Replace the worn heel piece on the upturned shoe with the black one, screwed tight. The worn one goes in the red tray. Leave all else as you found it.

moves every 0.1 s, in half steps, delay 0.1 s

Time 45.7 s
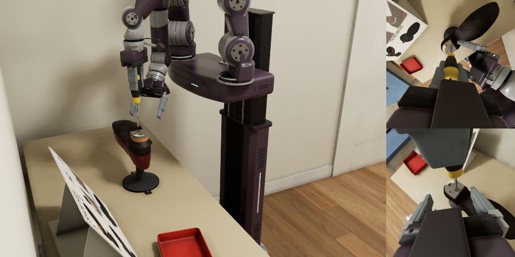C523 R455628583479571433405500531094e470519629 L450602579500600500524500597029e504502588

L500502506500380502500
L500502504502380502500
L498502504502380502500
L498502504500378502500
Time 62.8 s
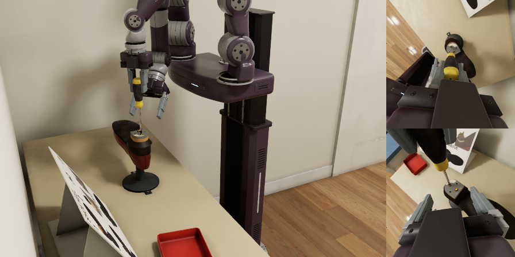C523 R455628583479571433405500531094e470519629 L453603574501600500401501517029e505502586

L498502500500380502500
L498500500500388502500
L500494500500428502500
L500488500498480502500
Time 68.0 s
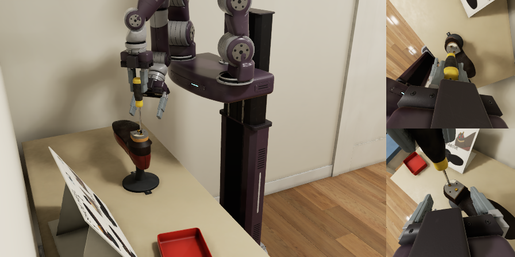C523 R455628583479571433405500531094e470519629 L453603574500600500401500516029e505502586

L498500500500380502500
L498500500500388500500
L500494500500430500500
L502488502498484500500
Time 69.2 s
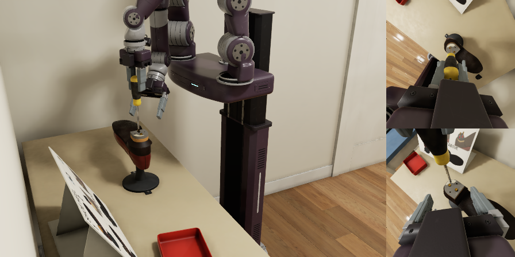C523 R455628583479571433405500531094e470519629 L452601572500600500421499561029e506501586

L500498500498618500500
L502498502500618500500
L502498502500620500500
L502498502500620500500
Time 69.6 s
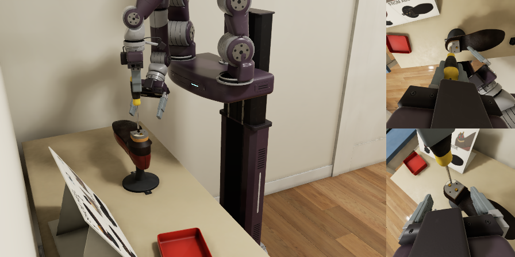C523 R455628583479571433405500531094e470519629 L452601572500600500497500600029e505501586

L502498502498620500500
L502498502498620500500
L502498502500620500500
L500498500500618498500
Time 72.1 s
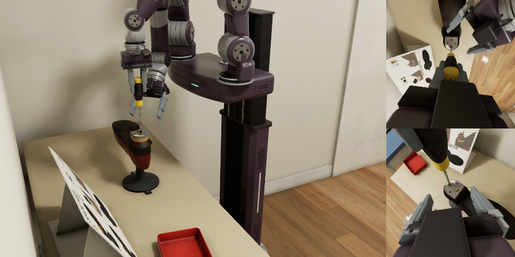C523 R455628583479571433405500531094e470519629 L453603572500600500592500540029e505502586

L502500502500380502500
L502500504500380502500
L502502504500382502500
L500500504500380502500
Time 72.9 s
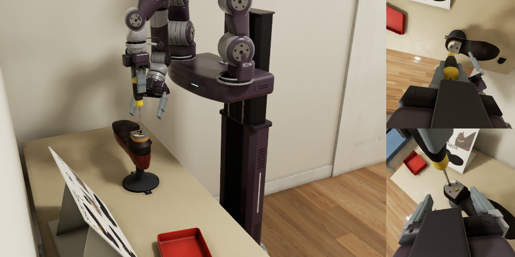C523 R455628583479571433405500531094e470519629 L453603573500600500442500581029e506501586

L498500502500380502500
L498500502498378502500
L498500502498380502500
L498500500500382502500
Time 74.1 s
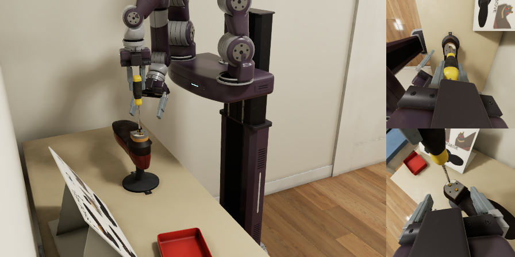C523 R455628583479571433405500531094e470519629 L452601572500600500401500487029e505501586

L502498502500620500500
L502498500498620500500
L502498502498620498500
L502498502500620498500
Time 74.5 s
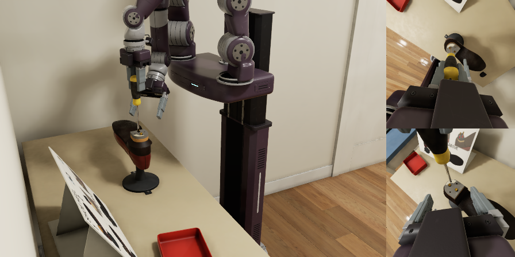C523 R455628583479571433405500531094e470519629 L452601572499600500428500569029e506501586

L500498502500620500500
L502498500500620500500
L502498502498620500500
L502498502498620500500
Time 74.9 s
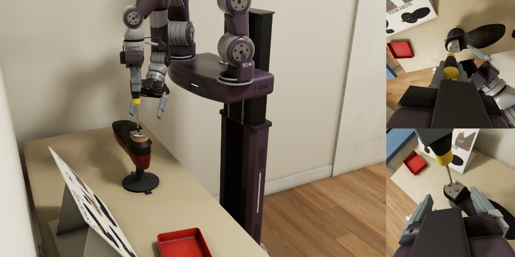C523 R455628583479571433405500531094e470519629 L452601572500600500508500600029e505501586

L502498502500618500500
L502498502500618500500
L502498500498620500500
L502498502498620500500
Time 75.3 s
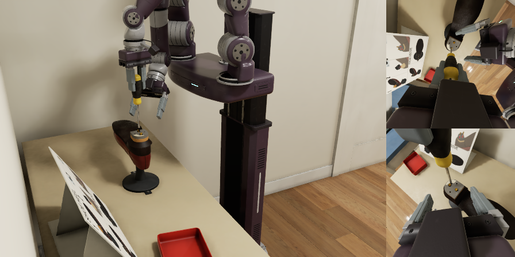C523 R455628583479571433405500531094e470519629 L452601572500600500583500556029e505501586

L500498502500618500500
L500498502500618500500
L502498502500620500500
L502498502500622500500
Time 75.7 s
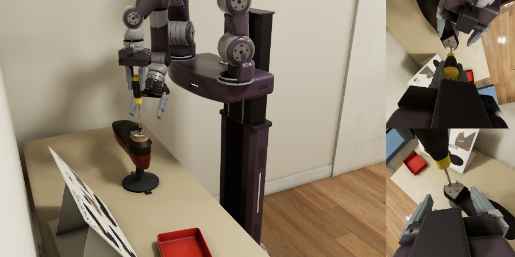C523 R455628583479571433405500531094e470519629 L451601572500600500598500482029e505501586

L502498500500612500500
L502498500500570500500
L502498502500524500500
hold
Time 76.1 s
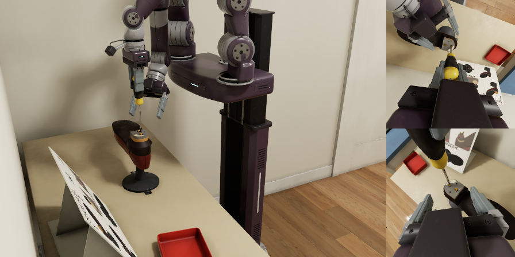C523 R455628583479571433405500531094e470519629 L452601572500600500552500415029e505501586

hold
L502506502
L502512502498492500500
L502508500498450500500
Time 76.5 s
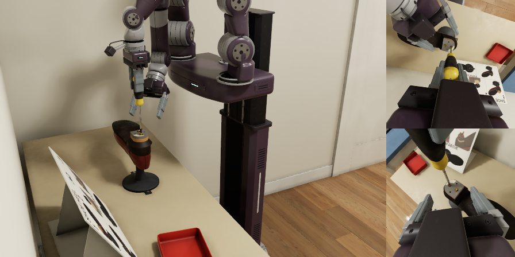C523 R455628583479571433405500531094e470519629 L452602572500600500549500413029e505502586

L504502498500406502500
L504502498500384502500
L504502500500380500500
L504502500500380500500
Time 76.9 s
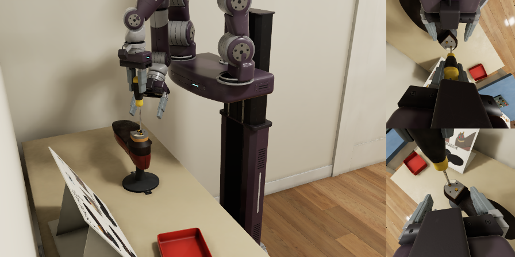C523 R455628583479571433405500531094e470519629 L452603572500600500593500464029e505502586

L504502500500380502500
L504502502500380502500
L504502502500380502500
L504502502500378502500
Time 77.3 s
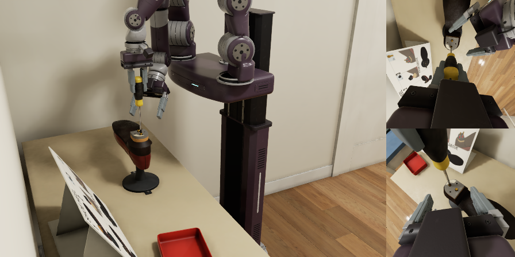C523 R455628583479571433405500531094e470519629 L453602572500600499587500549029e505502586

L502502502502378502500
L502502504500380502500
L502502504500380502500
L500502504500380502500
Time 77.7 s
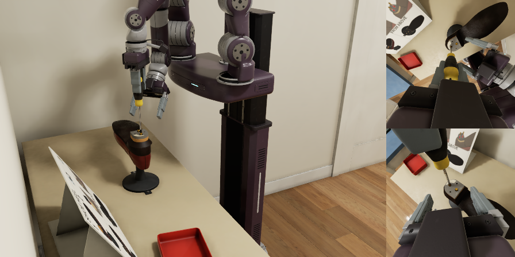C523 R455628583479571433405500531094e470519629 L453602572500600499516501599029e506501586

L500502504500378502500
L500502502500380502500
L500502502500380502500
L498502502500380502500
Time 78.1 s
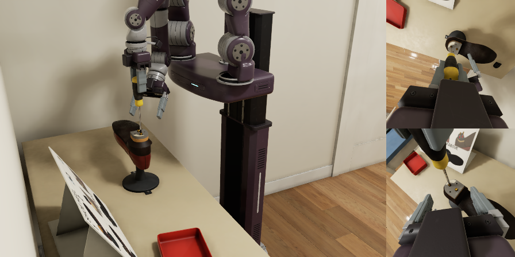C523 R455628583479571433405500531094e470519629 L453602573500600500433500574029e506501586

L498502502500378502500
L498502502500378502500
L498502502498380502500
L498502502498380502500
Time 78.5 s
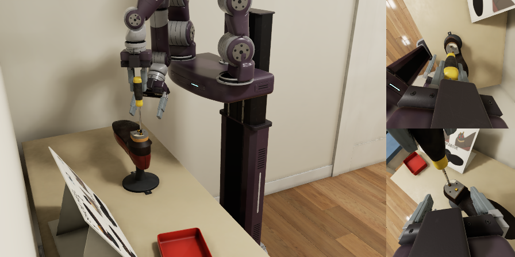C523 R455628583479571433405500531094e470519629 L453602573500600500400500494029e505502586

L498502500500388502500
L500502500500428502500
L500502500
L500502500500496500500
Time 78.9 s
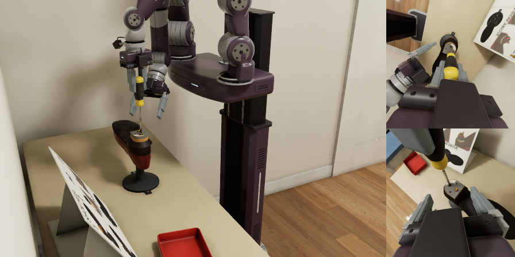C523 R455628583479571433405500531094e470519629 L452602573500600500424500435029e505502586

hold
hold
L502486502
R500500500502498502478 L508470498
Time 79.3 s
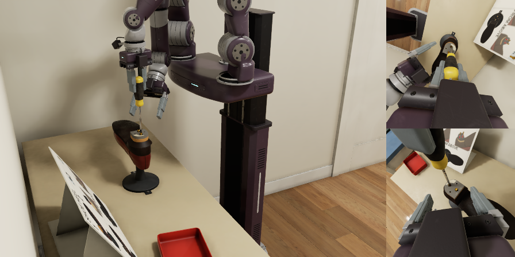C523 R455628583479571433405500531094e470519629 L452602573500600500424500435029e505502586

R500502494512488507500 L537462482
R499504488523478513500 L568464461
R499508484535466518500 L587474450
R501510482545456518500 L595486447
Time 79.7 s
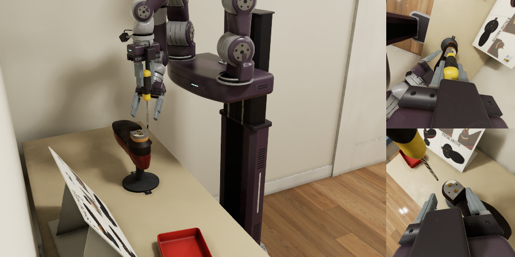C523 R454629581481577439402491519072e470518629 L461595568499600501424500435029e514498587

R499512482554458509500 L597496445
R495510482560468499500 L595500445
R493510482562470493500 L593502445
R497508484557468491500 L591504447
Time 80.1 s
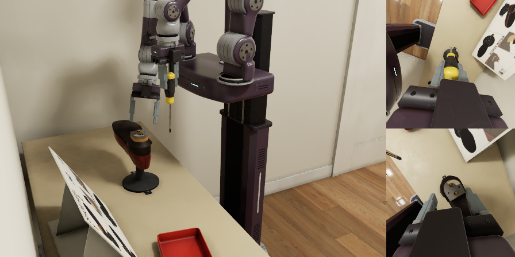C523 R454632577489593465402484488072e469516625 L479594557498600501424499435029e526496588

R499506486542466492500 L578504456
R499504490528468495500 L562502469
R498504496516476497500 L539500482
R498502498508486498500 L522498491
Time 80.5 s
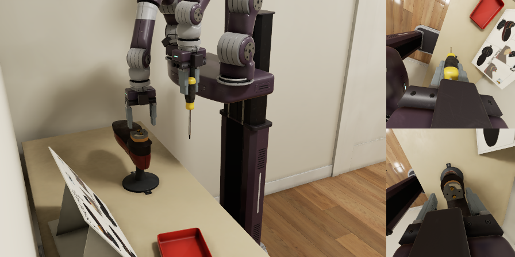C523 R453633573499600498409498459072e466522617 L496596547499600501424500435029e531496590

L510498499498500498500
hold
R502498504500500500500 L500498502
hold
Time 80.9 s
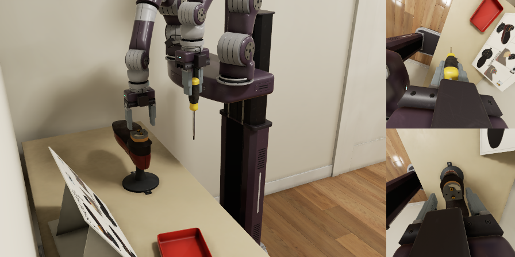C523 R453634573500600500410500456072e466523615 L498596546500600500424500435029e532496590

R500498502
hold
hold
R500500504
L500498504
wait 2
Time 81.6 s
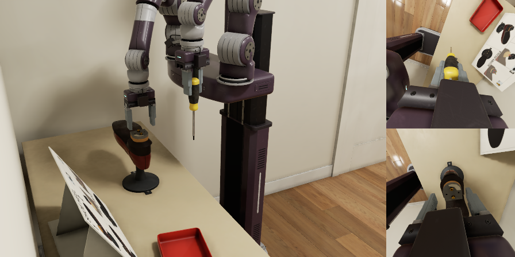C523 R453634573500600500410500456072e466523615 L498596546500600500424500435029e532496590

hold
R491510516500500500496
R485524525
R487532523
R493532514
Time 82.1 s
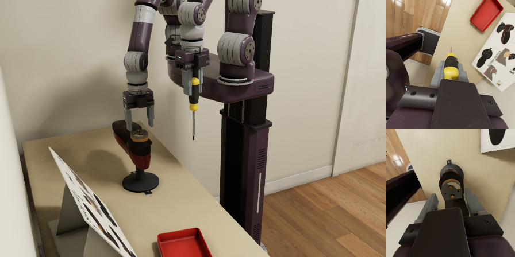C523 R451636575500600500410500456068e464524615 L498596546500600500424500435029e532496590

R498524506
R500512504
R502504502
hold
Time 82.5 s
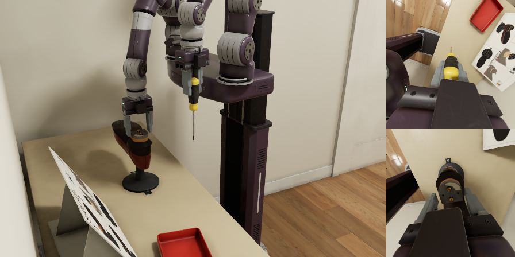C523 R450642577500600500410500456068e463527613 L498596546500600500424500435029e532496590

hold
R500498502498500500460
R500498502498500500460
R500500504500500500460
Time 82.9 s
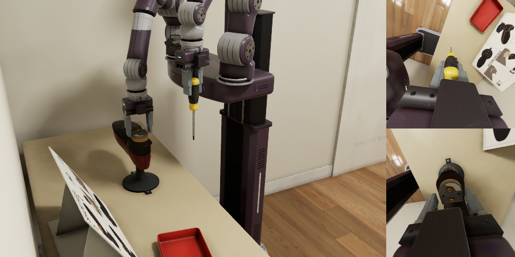C523 R450642576500600500410500456055e463528613 L498596546500600500424500435029e532496590

R502500504500500500490
R502500504500500500490
R500500504500500500490
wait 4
R500496502
R500494502
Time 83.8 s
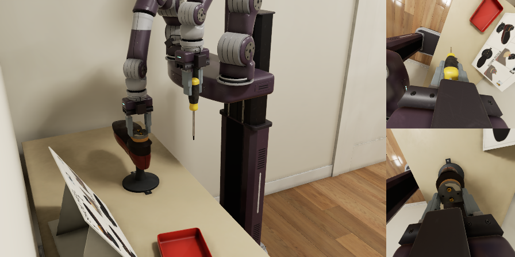C523 R450642577500600500410500456055e463528613 L498596546500600500424500435029e532496590

R500488502
R502486502
R502488502
R502490502
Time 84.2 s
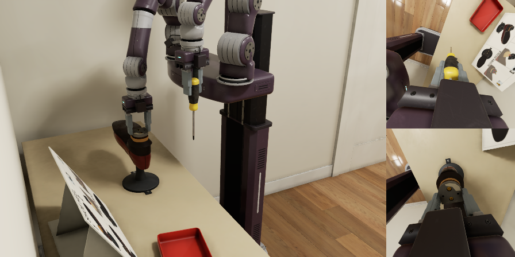C523 R450641576500600500410500456055e463526614 L498596546500600500424500435029e532496590

hold
hold
R500498504
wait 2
R500480502 L526496495
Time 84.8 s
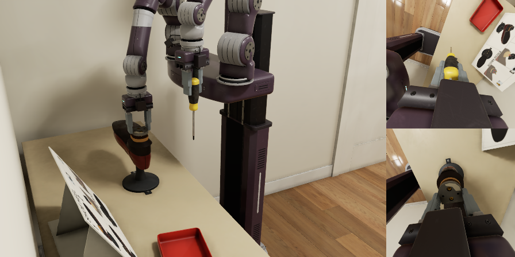C523 R450639576500600500410500456055e464526614 L498596546500600500424500435029e532496590

R504460496500502500500e501488510 L555496485e508488504
R530452469500506500500 L583496476
R557456439500514500500 L606496471
R572470420500540500500 L614496468
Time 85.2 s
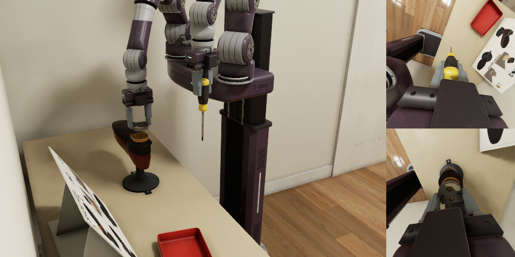C523 R451634575500600500410500457055e466523616 L505595543499600500424499435029e533494591

R575482414500566500500 L612496466
R575494414498580500500 L594498473
R573498414498582500500 L571498482
R562498429498564500500 L545496490500500496500
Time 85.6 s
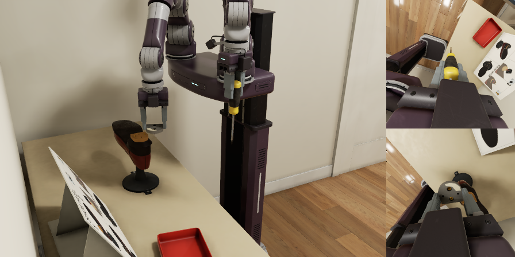C523 R468629556499600501400499498055e475528608 L530595535498600500424498435029e534494590

R547498446496540500500 L526496495
R530500467496520500500
R515500483
R506500494 L500498504
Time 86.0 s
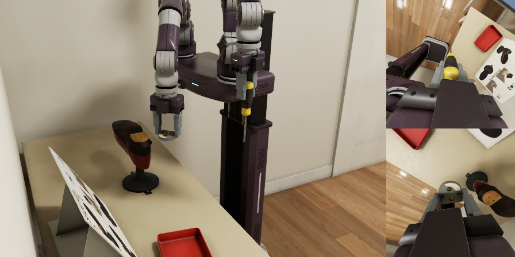C523 R479628543499600500405499532055e481536602 L537595533500600500424500435029e535494588

R502498500
hold
R500498502
B500501500
B503506500
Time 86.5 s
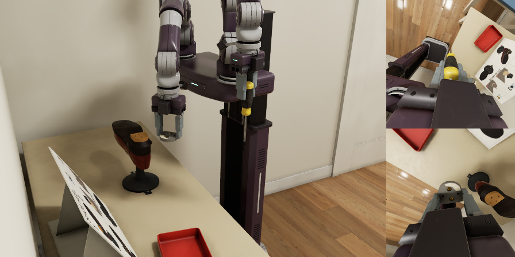C523 R479628542500600500405500532055e482537602 L537595533500600500424500435029e535494588

B507516500
B512528500
B516539500
B520547500
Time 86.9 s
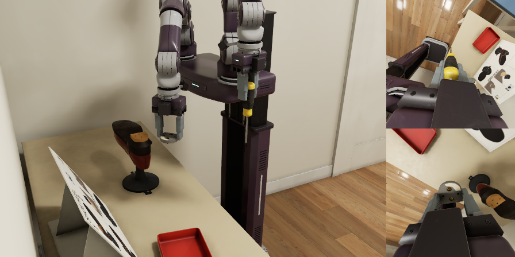C523 R480628538500600499405500532055e483537595 L538594530500600499424499435029e536494581

B523554500
B524558501
B525559501
B524557500
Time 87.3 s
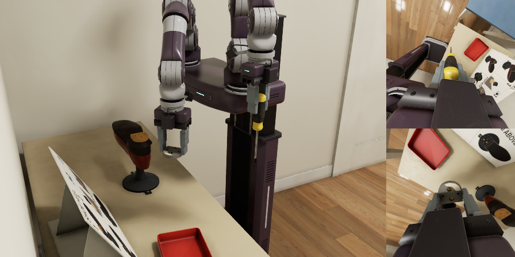C523 R485629511500600500405500532055e487537571 L542595502500600500424500435029e540494557

B523554500
B520547500
B517539500
B512529500
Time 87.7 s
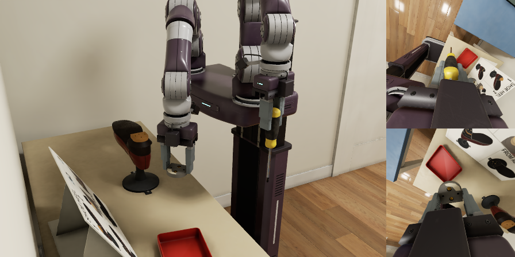C523 R489629486500600500405500532055e491537546 L546595477500600500424500435029e544494533

B507518500
hold
hold
hold
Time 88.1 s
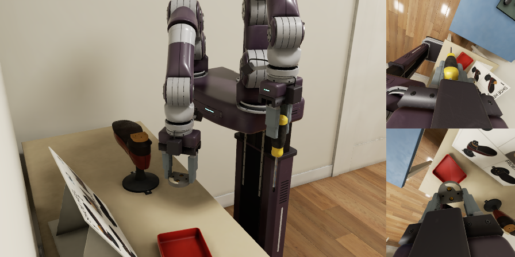C523 R490629477500600500405500532055e492536538 L548595468500600500424500435029e545494525

hold
hold
hold
hold
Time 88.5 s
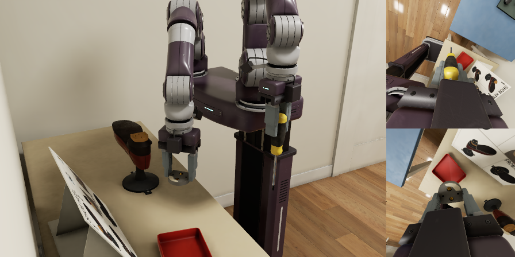C523 R490628478500600500405500532055e492537537 L548595469500600500424500435029e545494524

hold
R500522506
R500550504
R500578502
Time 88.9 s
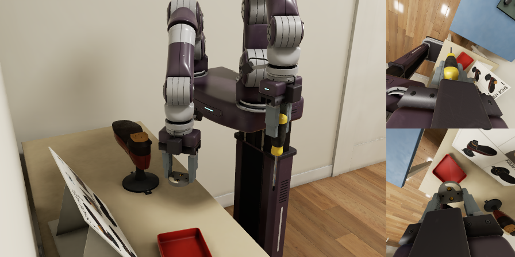C523 R490629477500600500405500532055e492538537 L548595469500600500424500435029e545494524

R498596502
R498606504
R498606504
R498606504
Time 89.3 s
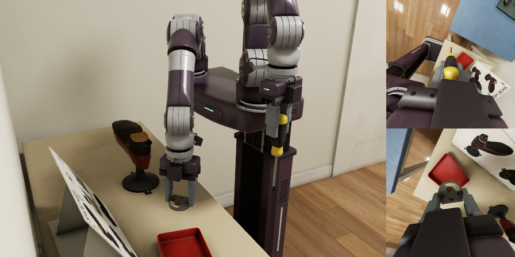C523 R490647477500600501405499532055e492551533 L548595469500600500424500435029e545494524

R498600504
R500586506
R500564502
R500542502
